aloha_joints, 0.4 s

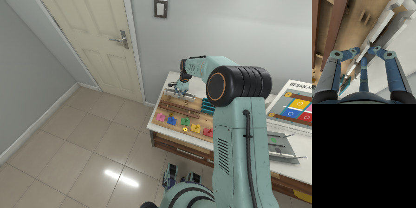R joints -21 45 72 -5 54 23, 554 226 854, 1 0 -100, 100 1 1, 22, tips 0 -19 147, 17 9 147, -16 9 147. Torso joints 239. Base. Head 19 58. Camera 40 233 1473, 51 18 -84, 33 -94 0
[-0.375, 0.782, 1.252, -0.079, 0.948, 0.401, 0.15, 0.000, -0.019, 0.147, 0.017, 0.009, 0.147, -0.016, 0.009, 0.147, 0.239, 0.000, 0.000, 0.000, 0.337, 1.004]

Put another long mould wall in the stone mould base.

[-0.375, 0.780, 1.254, -0.079, 0.946, 0.401, 0.08, 0.000, -0.014, 0.147, 0.012, 0.006, 0.147, -0.012, 0.007, 0.147, 0.239, 0.000, 0.000, 0.000, 0.337, 1.004]
